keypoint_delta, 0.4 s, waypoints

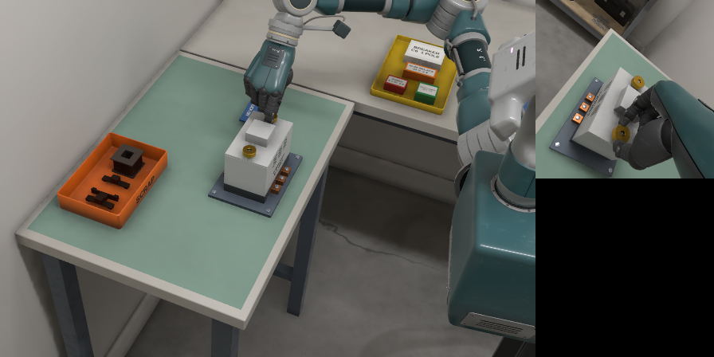R 67 853 1023, 0 100 1, -39 1 -92, 9, tips 11 30 124, 16 63 125, 6 44 63, -10 41 57, -22 42 51. Base. Camera 977, 5 71 70, 100 -7 0

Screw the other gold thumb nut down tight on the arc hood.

R498502501508500478492500518t508517495i501486495m500501500r500502499l500501499
